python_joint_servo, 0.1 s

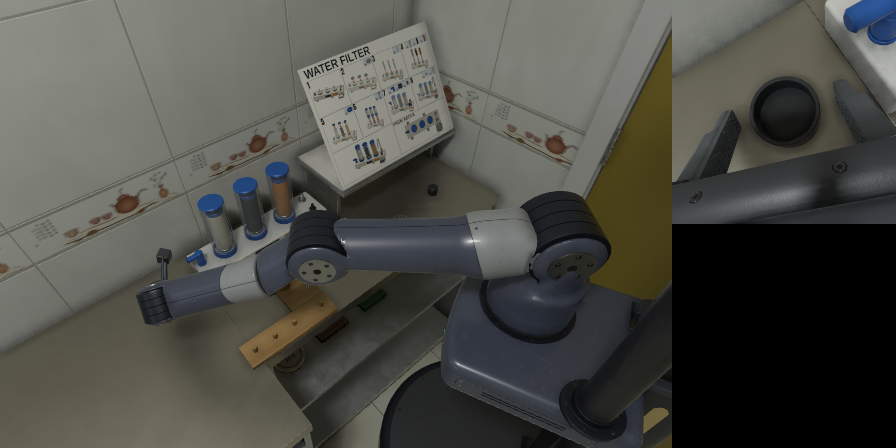R joints -26 97 14 -50 57 -92, 786 198 805, 57 -44 -69, -62 -79 0, 81. Torso joints 571. Base. Camera 141 544 1614, 35 -62 -71, -89 -46 -3
arm.servo_j([-0.460, 1.699, 0.237, -0.879, 1.002, -1.600])
arm.gripper.move(0.081)
torso.move(0.571)
base.move(0.000, 0.000, 0.000)

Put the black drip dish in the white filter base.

arm.servo_j([-0.458, 1.704, 0.229, -0.879, 1.002, -1.602])
